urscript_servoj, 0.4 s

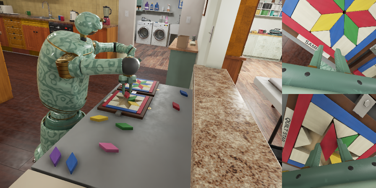R joints 118 12 -102 111 -116 100 -50, 445 -18 62, 0 -10 -100, 90 44 -4, 40. L joints 97 59 -75 128 128 -119 -61, 457 238 85, -1 -1 -100, 19 -98 1, 29. Torso joints 137. Base. Camera 435 -1143 592, 9 90 -43, 99 -6 8
servoj([2.0578, 0.2180, -1.7876, 1.9309, -2.0257, 1.7375, -0.8763]) # right
rq_move(163) # right
servoj([1.7002, 1.0244, -1.3174, 2.2272, 2.2401, -2.0803, -1.0616]) # left
rq_move(187) # left
set_torso([0.137])
set_base([0.000, 0.000, 0.0000])

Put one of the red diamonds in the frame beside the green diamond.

servoj([2.0540, 0.2165, -1.7917, 1.9286, -2.0283, 1.7317, -0.8826]) # right
rq_move(255) # right
